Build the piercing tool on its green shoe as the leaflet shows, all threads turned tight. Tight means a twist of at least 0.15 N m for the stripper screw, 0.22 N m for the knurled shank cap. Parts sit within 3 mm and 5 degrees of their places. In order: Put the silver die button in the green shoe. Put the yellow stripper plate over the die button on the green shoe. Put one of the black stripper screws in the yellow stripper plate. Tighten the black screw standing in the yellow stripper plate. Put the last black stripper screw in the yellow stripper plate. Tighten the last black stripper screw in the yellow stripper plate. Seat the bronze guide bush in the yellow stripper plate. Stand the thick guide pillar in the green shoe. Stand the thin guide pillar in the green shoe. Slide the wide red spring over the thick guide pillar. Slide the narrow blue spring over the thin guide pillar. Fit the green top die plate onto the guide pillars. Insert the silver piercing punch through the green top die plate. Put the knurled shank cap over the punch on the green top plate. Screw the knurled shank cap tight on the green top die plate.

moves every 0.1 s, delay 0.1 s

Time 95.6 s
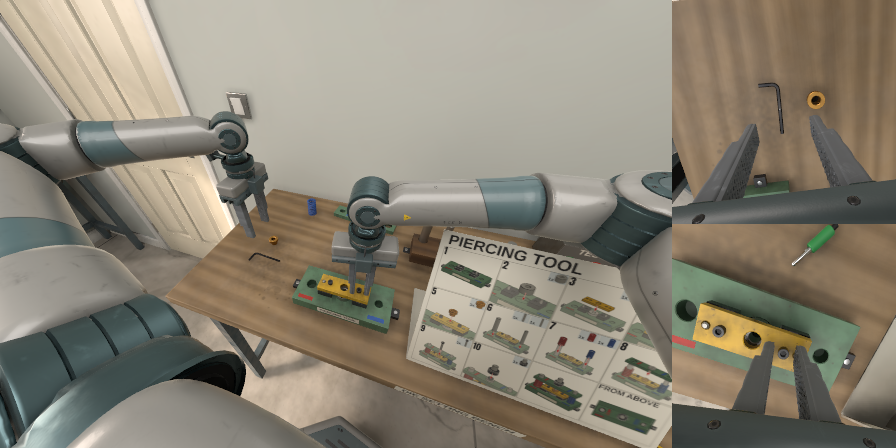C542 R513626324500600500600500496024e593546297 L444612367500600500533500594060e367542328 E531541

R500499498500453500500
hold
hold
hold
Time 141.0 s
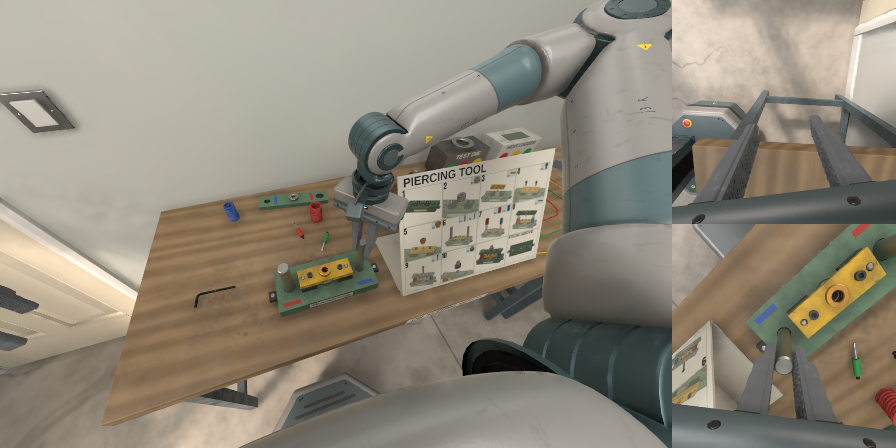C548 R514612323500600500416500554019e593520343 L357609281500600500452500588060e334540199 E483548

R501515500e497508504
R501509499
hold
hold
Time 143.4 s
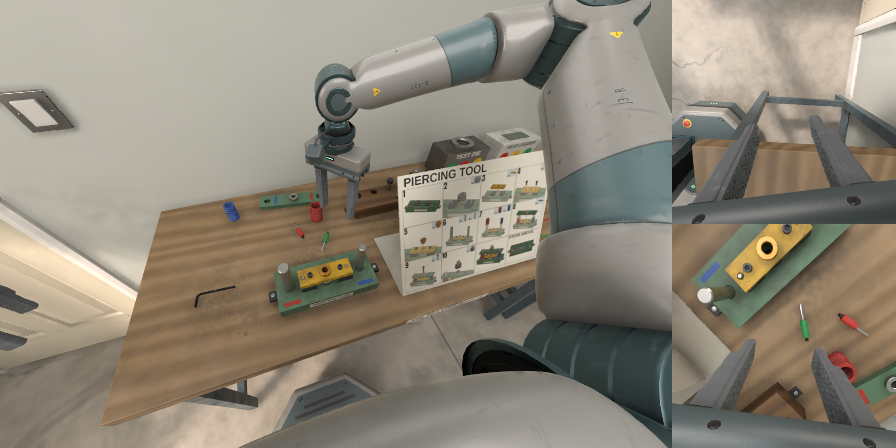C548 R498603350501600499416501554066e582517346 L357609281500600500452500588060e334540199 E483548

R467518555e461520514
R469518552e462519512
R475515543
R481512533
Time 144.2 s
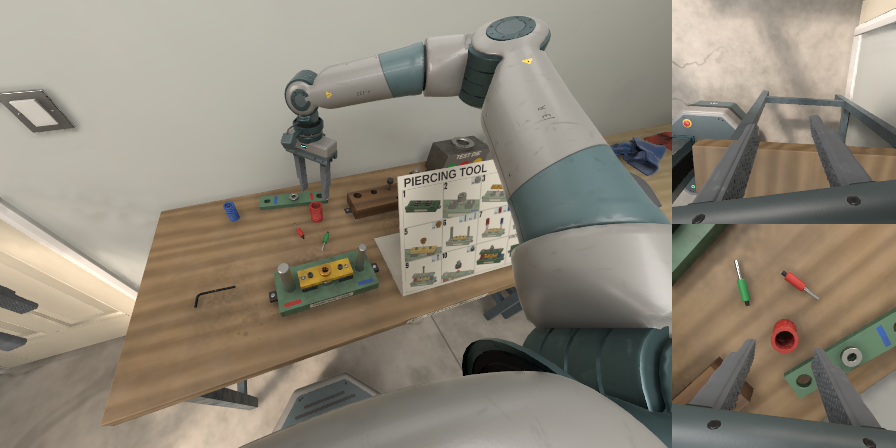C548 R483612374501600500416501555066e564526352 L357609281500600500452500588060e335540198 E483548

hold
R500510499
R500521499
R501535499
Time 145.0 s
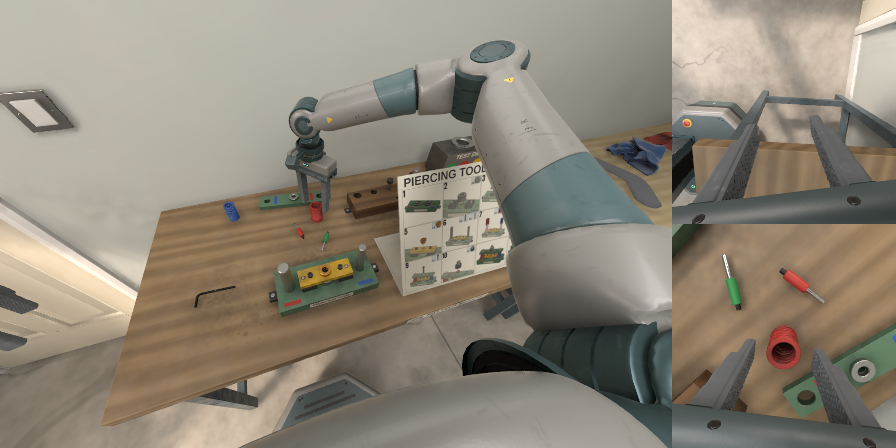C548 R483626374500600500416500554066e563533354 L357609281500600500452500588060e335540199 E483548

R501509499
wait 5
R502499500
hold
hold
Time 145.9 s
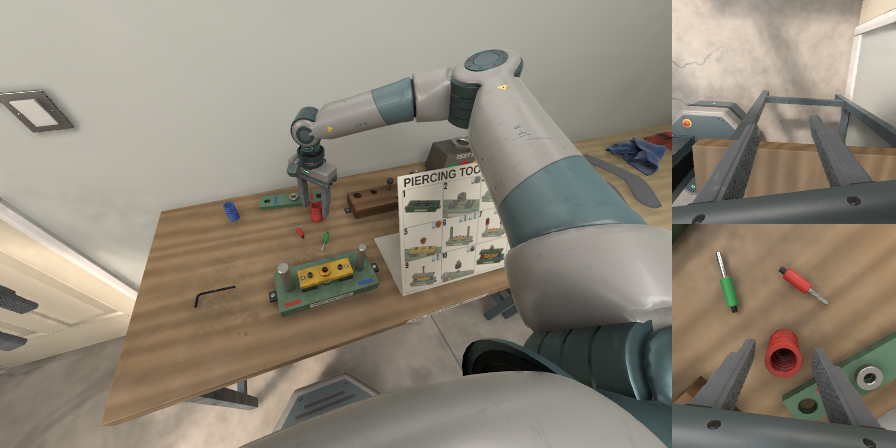C548 R483629374500600500416500555066e563536354 L357609281500600500452500588060e335540199 E483548

R501499500500500500460
R501499500500500500460
R501499499500500500460
R501499499500500500490
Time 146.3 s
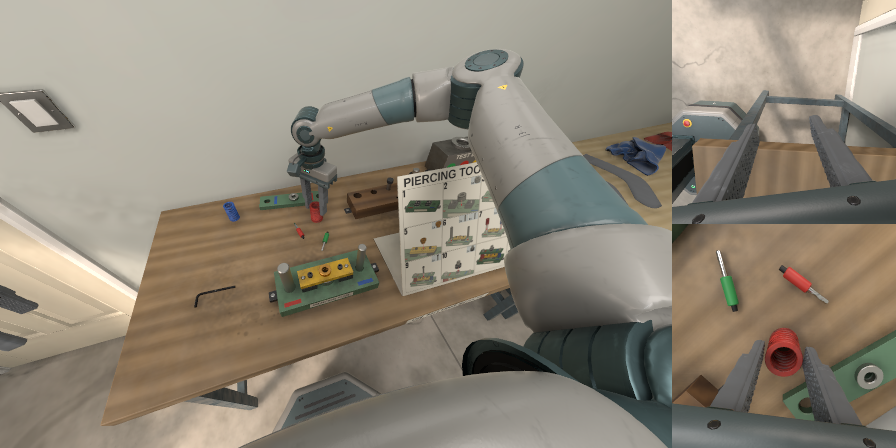C548 R483629375500600500416500555039e563536354 L357609281500600500452500588060e335540199 E483548

R501493498500500500490
R501483497500500500490
R499469489500499500500
R496458475500498500500e502472494
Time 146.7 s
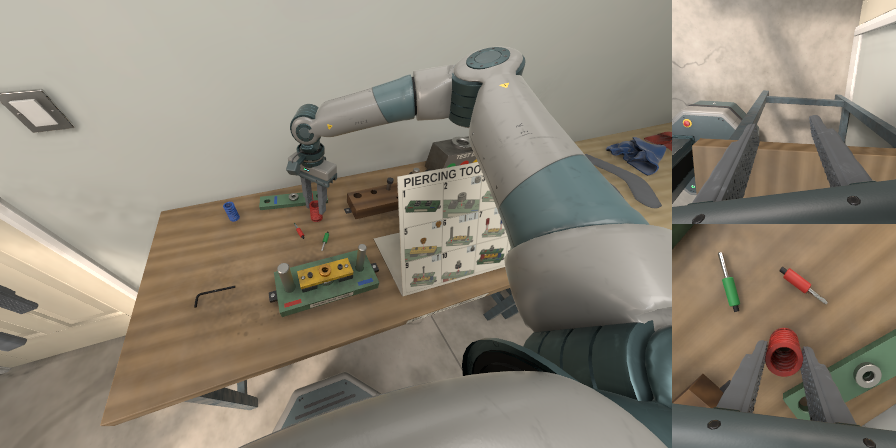C548 R483627374500600500416500555039e563536354 L357609281500600500452500588060e335540198 E483548

R493453460500497500500
R491452449500496500500
R490454443500496500500
R490455440499495500500
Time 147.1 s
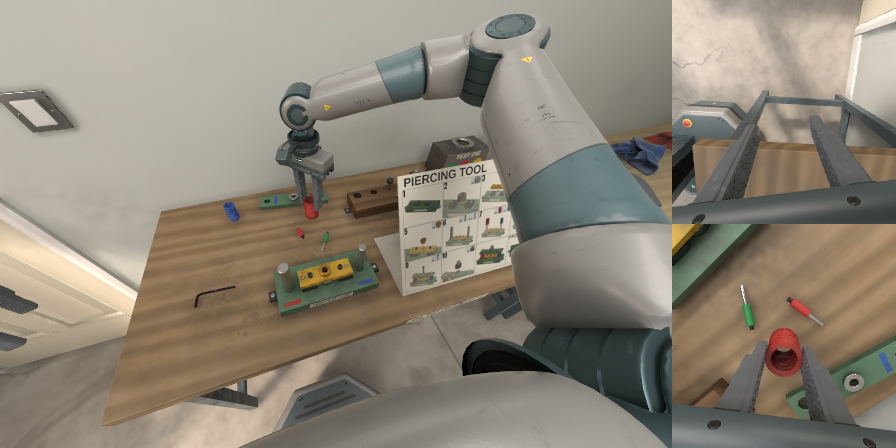C548 R481612362500600501414499552039e563526352 L357609281500600500452500588060e335540199 E483548

R490457439499495500500
R490458438499495500500
R489462436499495500500
R488468433499495500500e478469488
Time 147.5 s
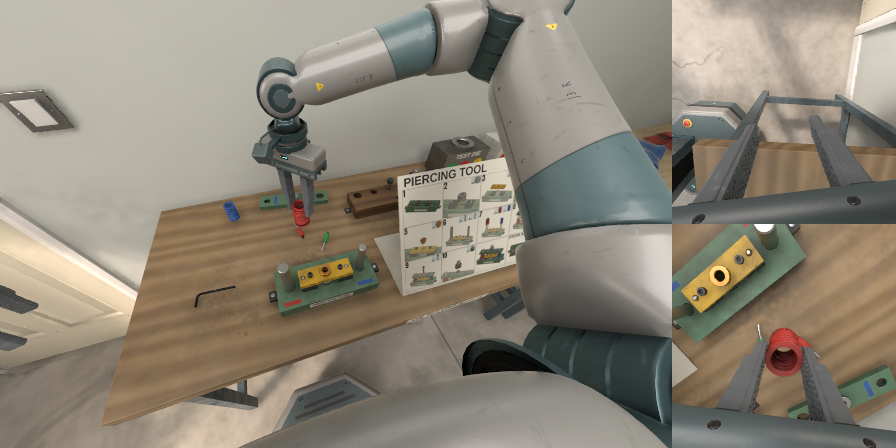C548 R477599343500600501412499547039e561515349 L357609281500600500452500588060e335540199 E483548

R488477431499495500500
R488488430499495500500
R489497438499496500500
R492504450499496500500
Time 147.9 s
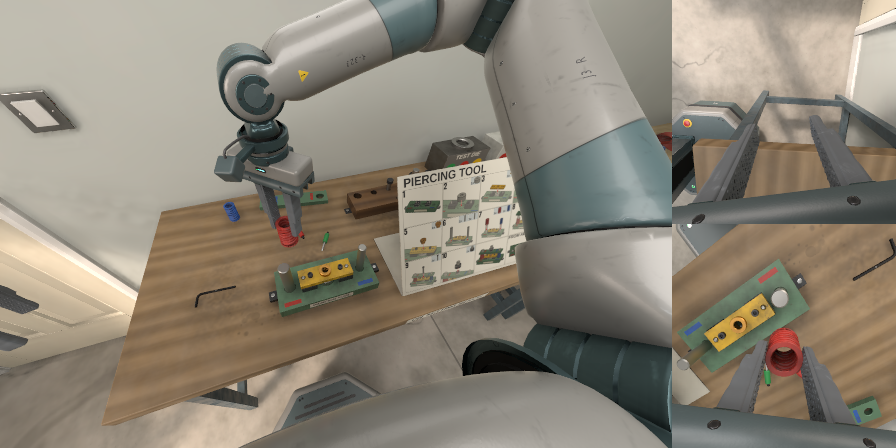C548 R472592321500600501409500542039e553506345 L357610281500600500452500588060e335540199 E483548

R495506466
R498505481
hold
hold
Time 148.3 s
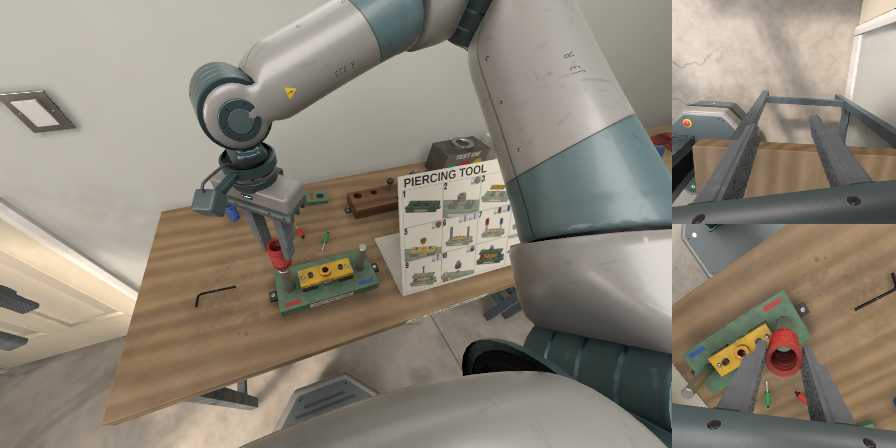C548 R470594310500600500408500539039e546504344 L357610281500600500452500588060e335540199 E483548

hold
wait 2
R501506500
R502512500501500500500
R502515500
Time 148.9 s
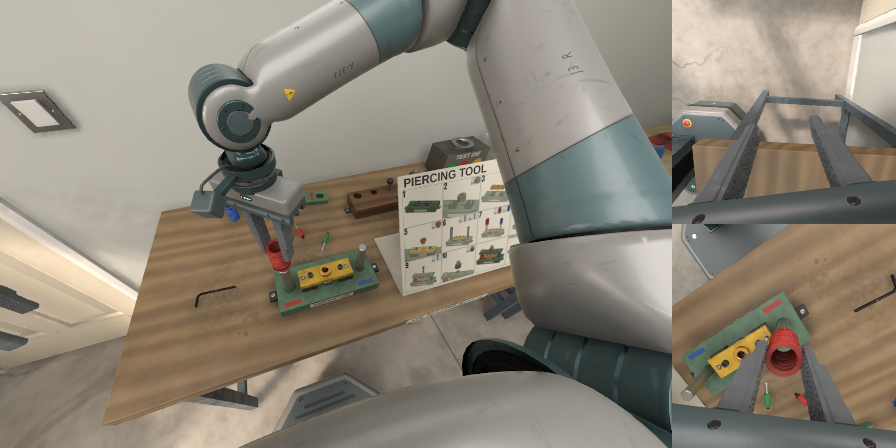C548 R470594310500600500408500539039e545504344 L357610281500600500452500588060e335540199 E483548

R502515500
R501519500
R501526499
R501534499
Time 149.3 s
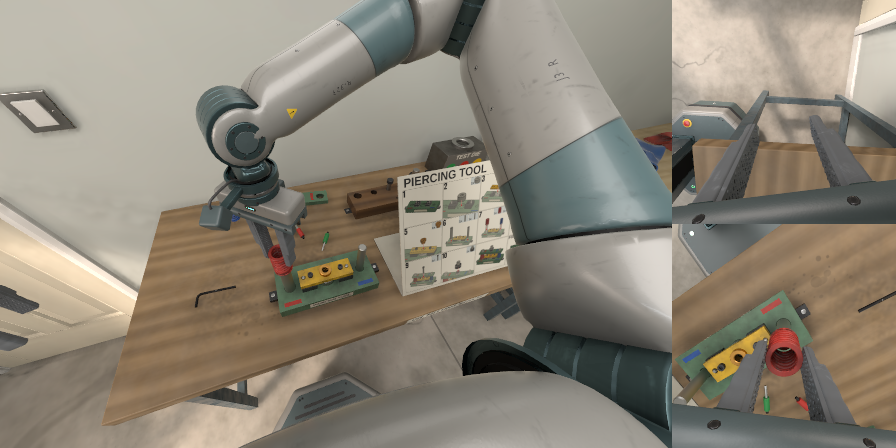C548 R470600310500600500408500539039e544507345 L357610281500600500452500588060e335540199 E483548

R502540499
R502542499
R501541499
R501533499e490521506
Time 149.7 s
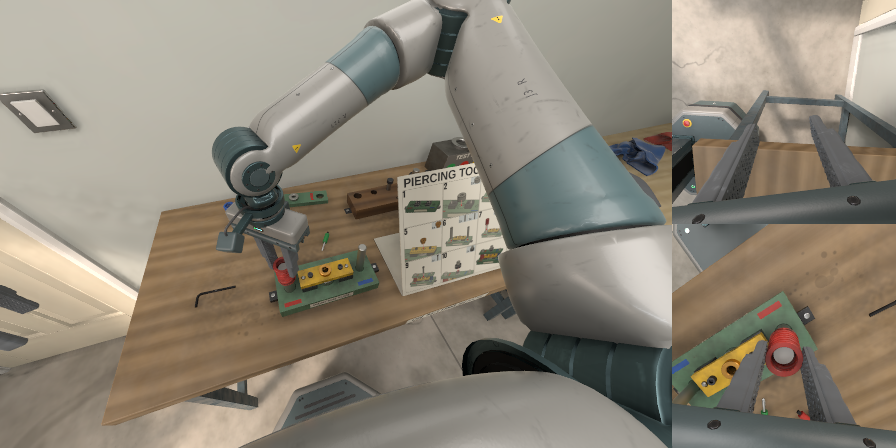C548 R470612310500600500408500539039e540514348 L357610281500600500452500588060e335540199 E483548

R501524499e493515504
R502513499e496508502
Re498504501
hold
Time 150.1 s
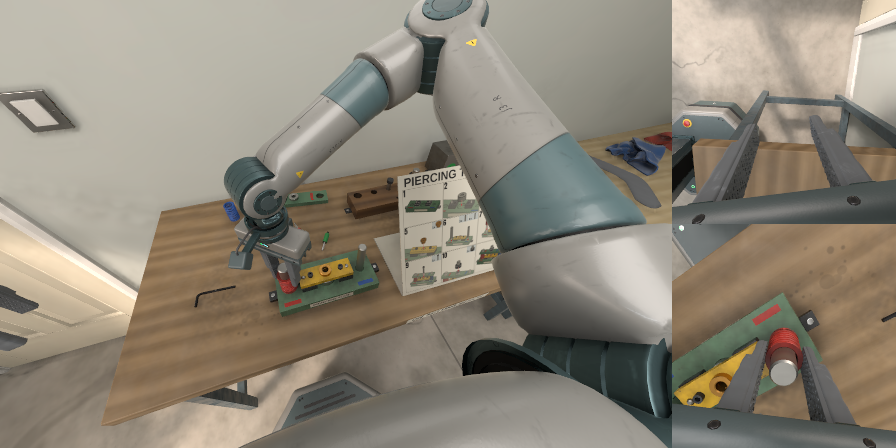C548 R470621310500600500408500539039e538520349 L357609281500600500452500588060e335540199 E483548

hold
R501501499500500500520
hold
hold
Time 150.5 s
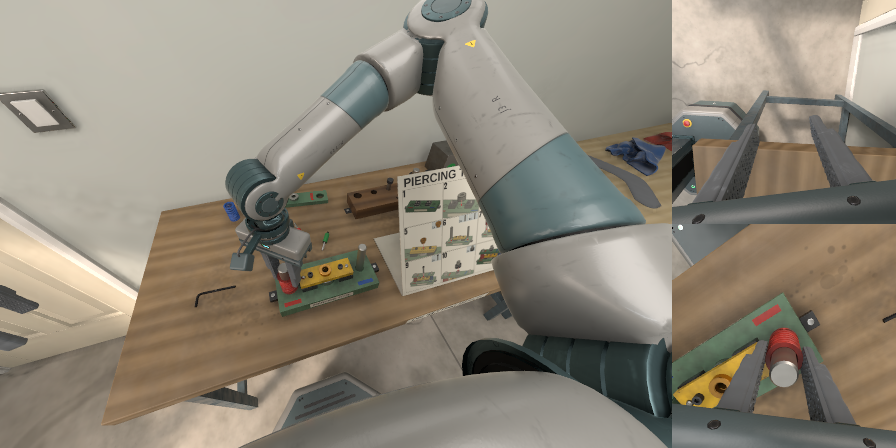C548 R470622310500600501408500539051e538520349 L357609281500600500452500588060e335540199 E483548

hold
R501497500
R501488500
R501476500
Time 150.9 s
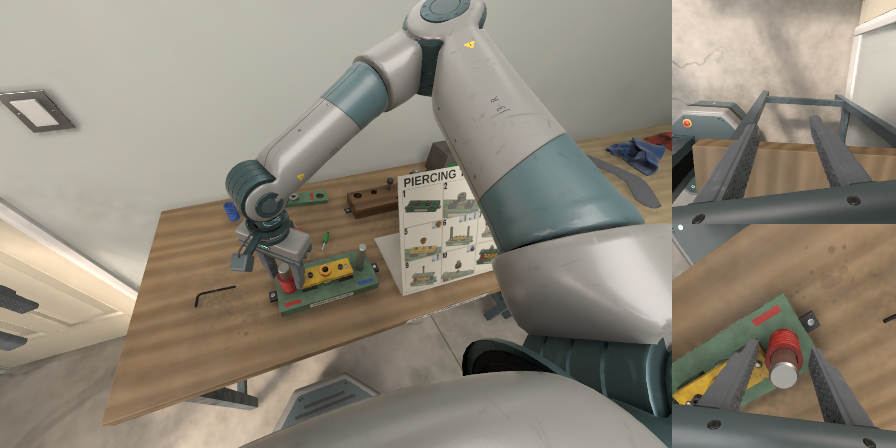C548 R470622310500600501408500539059e537520349 L357609281500600500452500588060e335540199 E483548

R501459499
R501447499
R500446501500501500500
R496455506500502500500
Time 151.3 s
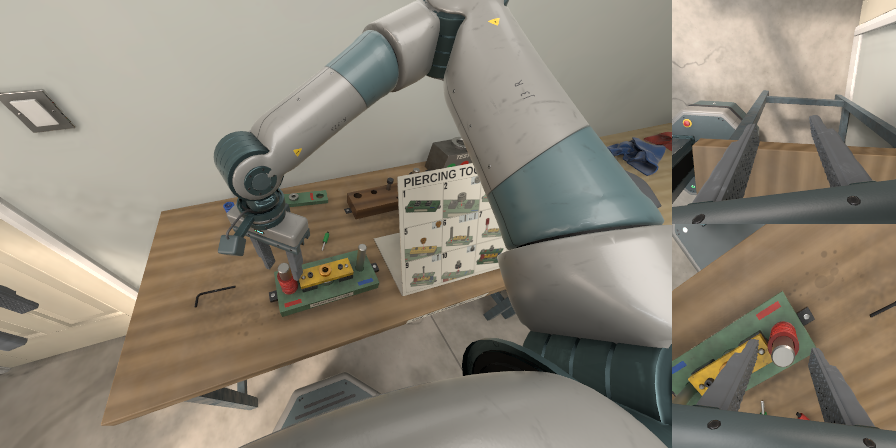C548 R470609310500600501408499539059e540514347 L357609281500600500452500588060e335540199 E483548

R484473520499504500500
R471488534499506500500e488502499
R461498546500507500500
R456501552500508500500
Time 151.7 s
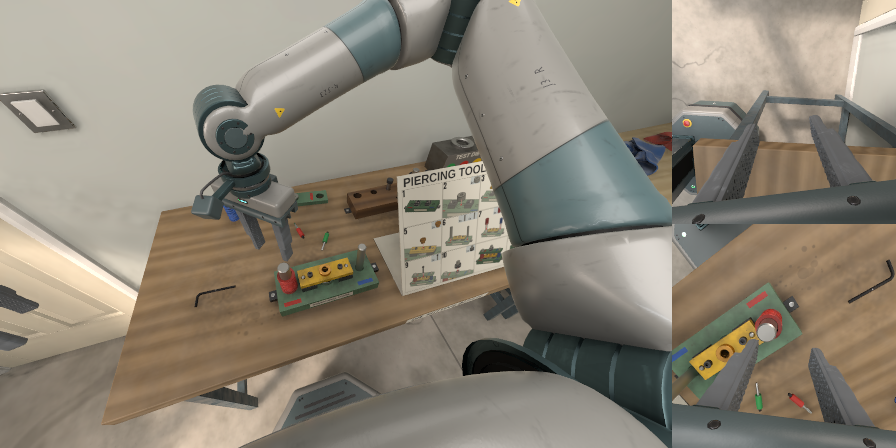C548 R464600318500600500410500544059e542509346 L357609281500600500452500588060e334540199 E483548

R454500554501508500500
R454500555501508500500
R454500556501508500500
R454503555501508501500
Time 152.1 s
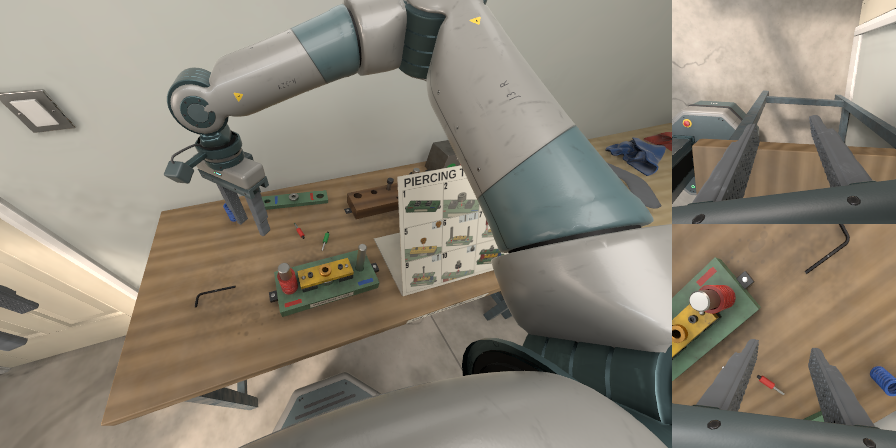C548 R449601335501600499414501551059e533513346 L357609281500600500452500588060e335540199 E483548

R454505555501508501500
R454509555501508501500
R454512555502508501500
R455515554502508501500
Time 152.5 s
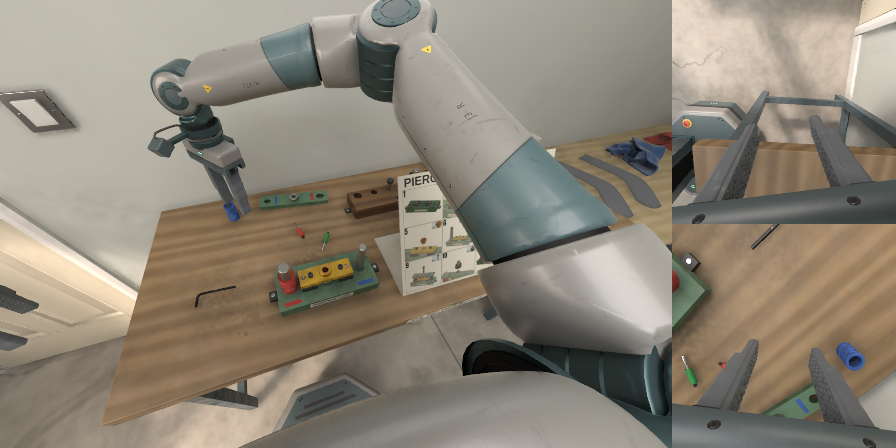C548 R434602353501600499419501559059e520521345 L357609281500600500452500588060e335540199 E483548

R458516549502508501500
R463517544502507501500
R469516538502506501500
R475515531502505501500
